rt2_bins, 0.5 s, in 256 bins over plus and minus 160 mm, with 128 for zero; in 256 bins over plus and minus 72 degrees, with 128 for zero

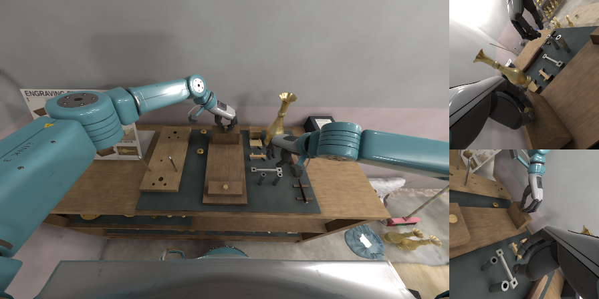R 416 -174 153, 0 0 -100, 91 41 0, 20, tips 15 30 125, 24 65 126, 6 64 125. L 596 -5 134, 18 -1 -98, -1 100 -1, 10, tips 15 -35 124, 24 -58 125, 6 -60 125. Base. Head 0 52. Camera 129 0 580, 61 0 -79, 0 -100 0

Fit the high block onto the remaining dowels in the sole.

0 128 128 128 128 128 128 203 128 128 128 128 128 128 128 128 128 128 128 127 128 128 128 211 126 142 132 130 119 130 128 120 130 128 128 128 128 128
